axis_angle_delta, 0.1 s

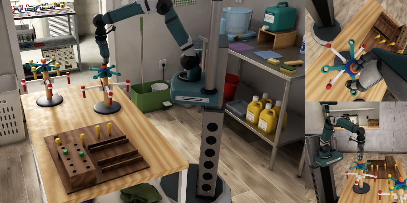R 558 39 317, 30 -52 -80, -40 69 -60, 35, tips 15 19 124, 21 68 125, 4 69 123. Base. Camera -40 1785 978, 15 -88 -46, -98 -17 0

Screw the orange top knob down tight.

position: -0.7 -0.3 -0.7; rotation: 0.00 0.00 -1.00 28.5; gripper: 4.6; thumb: 0.0 0.0 0.0; index: 0.1 1.3 0.1; middle: 0.0 1.0 0.3
base: 0.0 0.0 0.0
